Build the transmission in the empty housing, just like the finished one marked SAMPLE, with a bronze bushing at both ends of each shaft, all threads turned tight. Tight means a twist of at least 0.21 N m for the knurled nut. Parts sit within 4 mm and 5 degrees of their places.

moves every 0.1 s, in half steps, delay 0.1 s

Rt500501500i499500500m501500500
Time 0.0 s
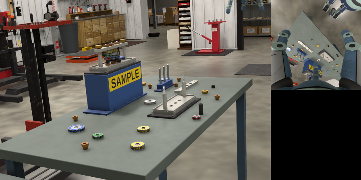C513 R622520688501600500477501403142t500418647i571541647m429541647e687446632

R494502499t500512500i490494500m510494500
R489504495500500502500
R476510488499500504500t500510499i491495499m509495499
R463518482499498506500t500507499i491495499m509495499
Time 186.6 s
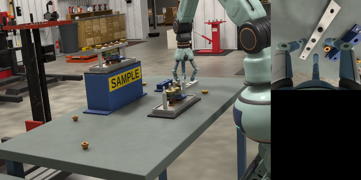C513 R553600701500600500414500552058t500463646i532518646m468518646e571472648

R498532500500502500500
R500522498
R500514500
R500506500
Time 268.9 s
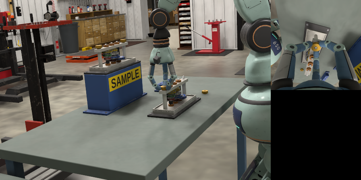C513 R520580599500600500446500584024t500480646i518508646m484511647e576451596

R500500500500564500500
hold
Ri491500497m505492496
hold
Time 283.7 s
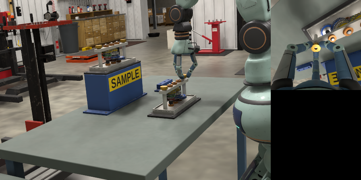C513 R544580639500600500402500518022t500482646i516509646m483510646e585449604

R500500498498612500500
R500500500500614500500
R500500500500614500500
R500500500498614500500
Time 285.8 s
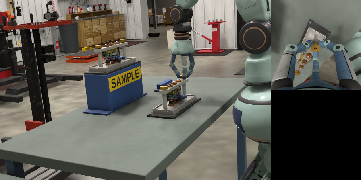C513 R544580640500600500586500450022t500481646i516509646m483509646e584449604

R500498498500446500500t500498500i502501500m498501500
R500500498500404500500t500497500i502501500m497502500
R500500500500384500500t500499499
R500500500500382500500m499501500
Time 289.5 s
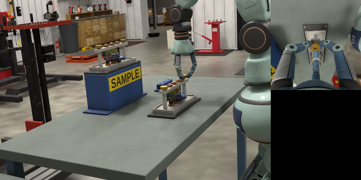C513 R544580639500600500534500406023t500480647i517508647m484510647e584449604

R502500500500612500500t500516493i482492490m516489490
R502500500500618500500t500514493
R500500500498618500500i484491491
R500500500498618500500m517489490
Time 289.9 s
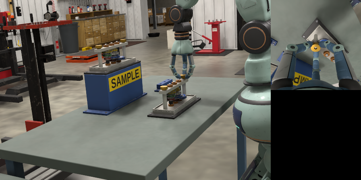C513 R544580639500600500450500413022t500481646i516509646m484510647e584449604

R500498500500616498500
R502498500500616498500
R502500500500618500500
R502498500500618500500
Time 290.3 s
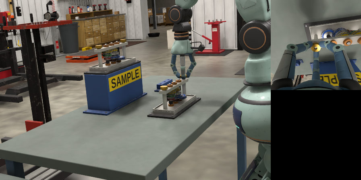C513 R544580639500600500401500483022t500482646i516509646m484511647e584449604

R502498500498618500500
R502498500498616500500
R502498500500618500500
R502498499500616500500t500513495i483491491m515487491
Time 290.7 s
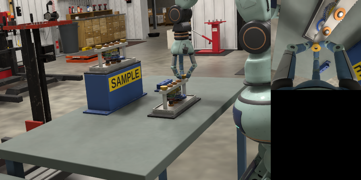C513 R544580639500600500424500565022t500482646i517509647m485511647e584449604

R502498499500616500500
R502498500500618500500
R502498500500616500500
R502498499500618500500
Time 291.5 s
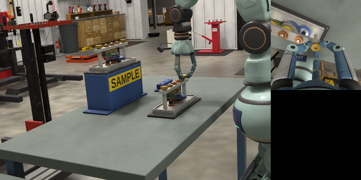C513 R544580639500600500578500562022t500481647i517509647m484510647e584449604

R502498499498618500500
R502498499500618500500
R500498498500616500500
R500498498500610500500
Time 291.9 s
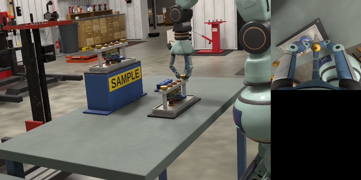C513 R544580639500600500598500480022t500481647i516509646m484509647e584449604

R500498500500570498500
hold
R500498500500504500500
hold
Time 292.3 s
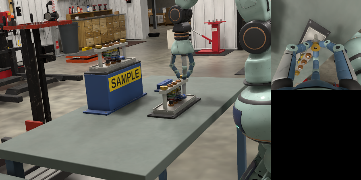C513 R544580639500600500587500450022t500481647i516509646m484509647e584449604

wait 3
R502496499
hold
hold
R500498498500498500500t500511495i487494494m512491494
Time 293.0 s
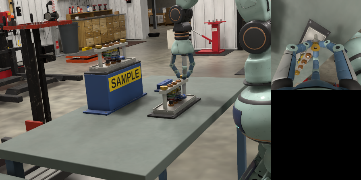C513 R544580639500600500587500451022t500480647i516509646m484509647e584449604

R500498498500488500500t500504498i496498498m504497498
R500498500500446500500t500499500i501500500m499501500
R500498500500404500500t500497500i503501500m497502500
R500500498500386500500t500496500i504502500m497503500
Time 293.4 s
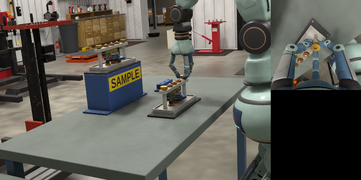C513 R544580639500600500599500487026t500478647i518510647m482510647e584449604

R500500498500382500500
R500500500500382500500m498501500
R500500502500382500500
R500500500500382500500
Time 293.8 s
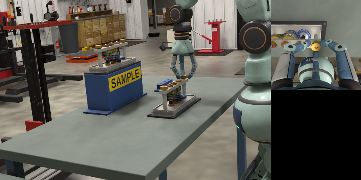C513 R544580639500600500572500569032t500475647i520511647m479512647e584449604

R500500500500382500500
R500500500500380502500
R500500500500380502500t500501500
R500500500500380500500
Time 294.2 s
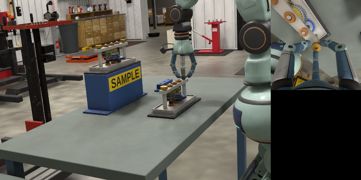C513 R544580639500600500492500600032t500475647i521512647m479512647e584449604

R500500500500382500500
R500500500500380500500
R500500500502382500500
R500500500502380500500
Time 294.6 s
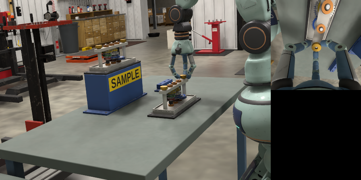C513 R544580639500600500417500556032t500476647i521512647m479512647e584449604

R500500500500382500500
R500500500500382500500
R500500500500384500500
R500500500500384500500
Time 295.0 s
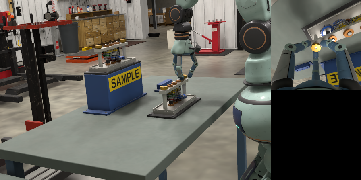C513 R544580639500600500404500471032t500476647i521512647m479512647e584449604

R500500500500380500500
R500500500500380500500
R500500500502380500500
R500500500502380500500
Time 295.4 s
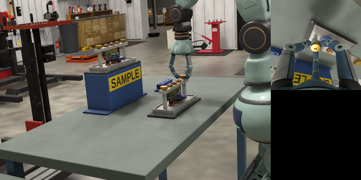C513 R544580639500600500463500407032t500476647i521512647m479512647e584449604

R500500500500382500500
R500500500500382500500
R500500500500390500500
R500500500500432500500
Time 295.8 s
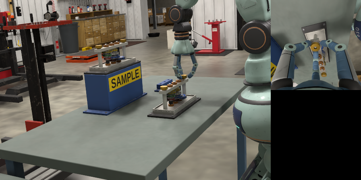C513 R544580639500600500547500412032t500476647i521512647m479512647e584449604

R500500500500474500500
hold
hold
hold
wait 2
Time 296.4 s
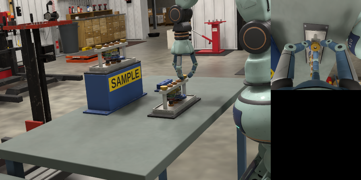C513 R544580639500600500556500417032t500476647i521512647m479512647e584449604

R500502500
hold
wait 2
R500500500500502500500t500507500i495498500m506497500
R500500500500506500500
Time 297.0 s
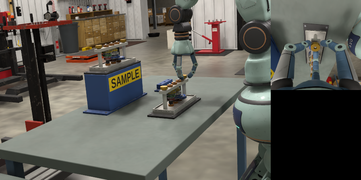C513 R544580639500600500556500417030t500477647i520511647m480511647e584449604

R500500500500510500500t500502499i495497500
R502500500500522500500t500503498i499499499m502499499
R502500500500560500500t500509497i493496497m508495496
R500500500500598500500t500514494i487493493m514491492
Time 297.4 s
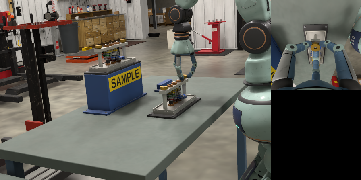C513 R544580639500600500535500406024t500479647i517509647m483511647e584449604

R500500500500614500500t500517493i483491491m518488489
R500500500500616500500
R500500500500618500500i484492491m517486489
R500500500498618500500m516486490
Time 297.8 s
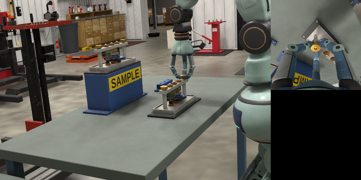C513 R544580639500600500451500413022t500481647i516509646m484512647e584449604

R500498500498616500500m516485490
R502498500500616500500
R502500500500616500500
R500498500498616500500
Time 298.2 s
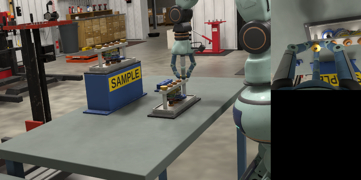C513 R544580639500600500402500481022t500482647i516509646m484512647e584449604

R502498500498618500500
R502500500500618500500i483493491m515484489
R502498500500620500500
R502498500500618500500
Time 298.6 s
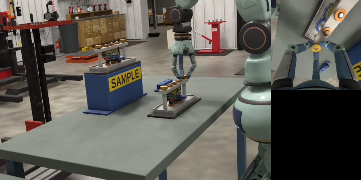C513 R544580639500600500424500565022t500482647i516511646m483510647e584449604

R502498500498616500500
R502498500498616500500t500514494i484490491m517487490
R504498501500618500500
R504498501500618500500
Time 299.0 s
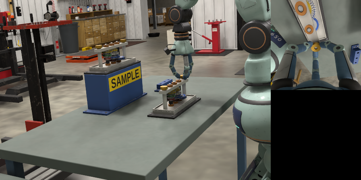C513 R544580639500600500502500600022t500481647i515511646m483508647e584449604

R502498499500618500500
R502498499500618500500i484489491m517489490
R502498499498618500500
R502498499498616500500
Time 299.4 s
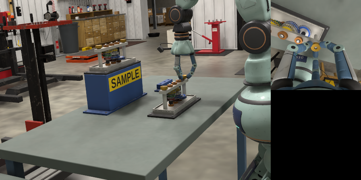C513 R544580639500600500578501562022t500481647i516510646m483509647e584449604

R502498499500618498500
R502498499500618498500
R502498499500616500500
R502498499500608500500
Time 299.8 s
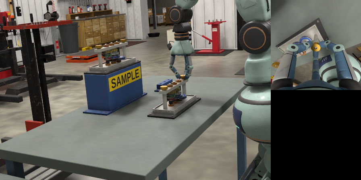C513 R544580639500600500598500479022t500481647i516510646m483509647e584449604

R502498499498568500500
R502498499498524500500
R500498498500504498500
Rt500515493i485490491m518490490
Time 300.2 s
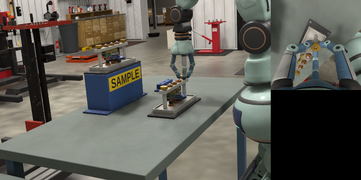C513 R544580639500600500587500450022t500481647i515510646m483508647e584449604

hold
Rt500512495i489492494m514492493
R502498499500496500500t500504498i496497498m505497498
R502500499500486500500t500499500i501501500m499500500
R500500500500446500500t500497500i503502500m497501500
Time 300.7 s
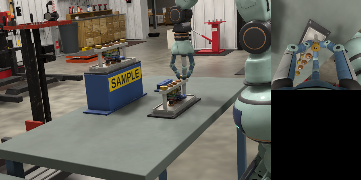C513 R544580639500600500588500452023t500480648i516510646m482508647e584449604

R500500500500404500500t500496500i504502500m496503500
R500500500500386500500t500496499i505502500m496504500
R500500500500382500500t500498499i503500500m499502500
R500500500500380500500t500500499i501500500
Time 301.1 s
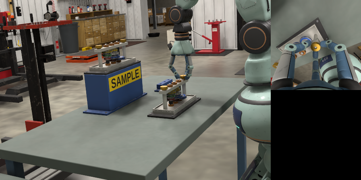C513 R544580639500600500598500520033t500475647i520513646m479511647e584449604

R500500500500382500500
R500500500500382500500
R500500500500380500500
R500500500500380500500
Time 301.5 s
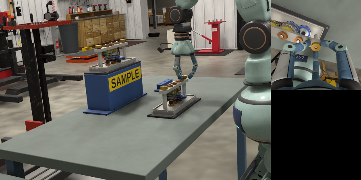C513 R544580639500600500545500589033t500475647i521512646m479512647e584449604

R500500500500382500500
R500500500500380500500
R500500500500382500500
R500500500500382500500
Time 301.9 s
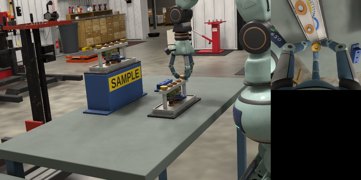C513 R544580639500600500459500591033t500475647i521512646m479512647e584449604

R500500500500382500500
R500500500500382500500
R500500500500380500500
R500500500500380500500
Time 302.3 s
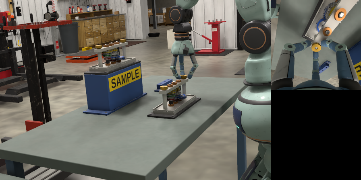C513 R544580639500600500403500525033t500475647i521512646m479512647e584449604

R500500500500382500500
R500500500500382500500
R500500500502382500500
R500500500502380500500
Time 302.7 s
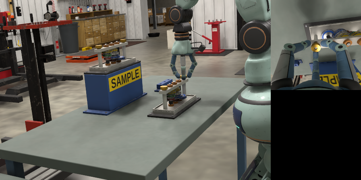C513 R544580639500600500420500440033t500475647i521512646m479512647e584449604

R500500500500382500500
R500500500500382500500
R500500500500380500500
R500500500500380500500
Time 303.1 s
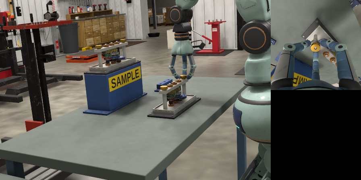C513 R544580639500600500496500400033t500475647i521512646m479512647e584449604

R500500500502390500500
R500500500502432500500
R500500500500476500500
hold
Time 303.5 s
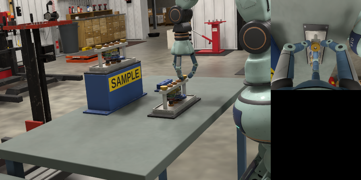C513 R544580639500600500557500418033t500475647i521512646m479511647e584449604

hold
R500500500500504500500t500505500i496497500m505498500
R500500500500506500500
R500500500500510500500t500505500i496497500m505497500
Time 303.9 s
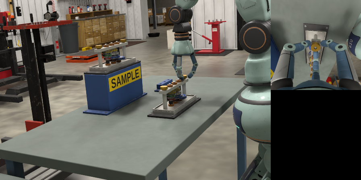C513 R544580639500600500556500417028t500478647i519511647m481511647e584449604

R502500500500522500500t500500499i496498500
R502500500500558500500t500501500i499500500m502499499
R500500500500596500500t500507498i494497497m508495496
R500500500500614500500t500512495i488494493m514491492
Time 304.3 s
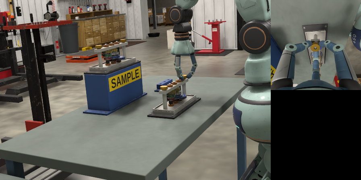C513 R544580639500600500527500404025t500478647i517509647m483511648e584449604

R500500500500618500500t500515493i484491491m518487489
R500500500498618500500
R500500500498620500500t500513494i485492492m516485490
R500498500500618500500i485493492
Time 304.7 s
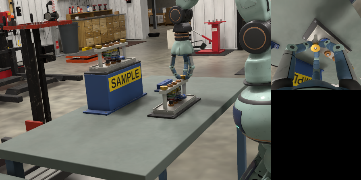C513 R544581639500600500442500418022t500481646i516508646m484512647e584449604

R502498500500616500500m515485490
R501500502500616500500
R501498502498618500500
R502498500498618500500
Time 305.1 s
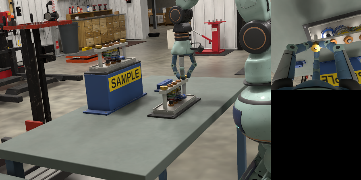C513 R544581639500600500400500492022t500481646i516509646m484512647e584449604

R502500500500618500500
R502498500500618500500i484494492m515484490
R504498501498616500500
R504498501498618500500
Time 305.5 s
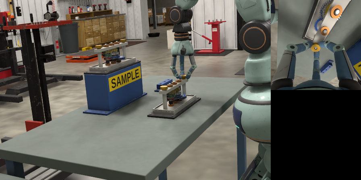C513 R544581639500600500431500573022t500481646i516509646m484512647e584449604

R504498501500618500500
R504498499500618500500
R504498499498618500500
R502498499498616500500
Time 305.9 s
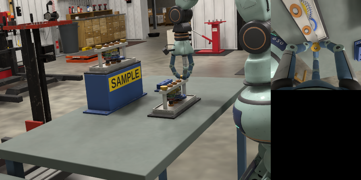C513 R544581639500600500512500599022t500481646i516510646m484510647e584449604

R502498499500618498500i484491491
R502498499500618498500
R502498499500618500500
R502498499500618500500
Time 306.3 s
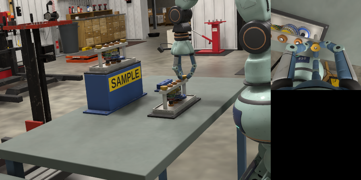C513 R544581640500600500585500553022t500481646i515510646m483509647e584449604

R502498499500616500500
R500498498500618500500i485491492m516488490
R500498498500610500500
R500498498500568500500
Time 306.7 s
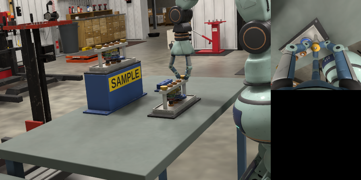C513 R544581639500600500595500469022t500480646i515510646m483509647e584449604

R500498498500526500500
Rt500511495i488492494m514490492
Rt500513495i487491493m516489491
Rt500510496i489493494m513491493
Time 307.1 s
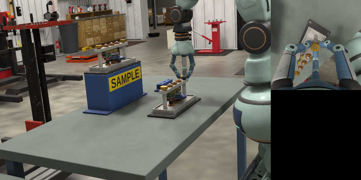C513 R544581639500600500587500450022t500480647i515509646m483509647e584449604

R500498500500496500500t500504499i496498498m504497498
R500500500500486500500t500499500i501501500m499501500
R500500500500448500500t500497500i503502500m497502500
R500500500500406500500
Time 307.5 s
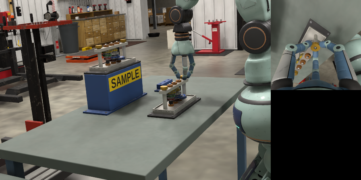C513 R544581639500600500594500467026t500478647i517511646m482509647e584449604

R500500500500386500500
R500500500500382500500
R500500500500380500500i502500500m498501500
R500500500500380500500m499501500
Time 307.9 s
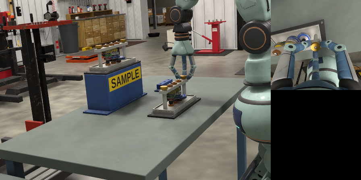C513 R544581639500600500586500551030t500476647i519512646m480511647e584449604

R500500500500382500500
R500500500500382500500m500501500
R500500500500380500500
R500500500500382500500
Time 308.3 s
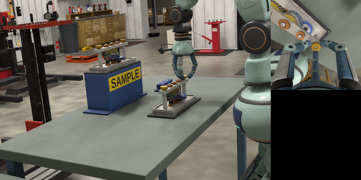C513 R544581639500600500514500599031t500476647i520512646m479512647e584449604

R500500500500380500500
R500500500500380500500
R500500500500380500500
R500500500500382500500
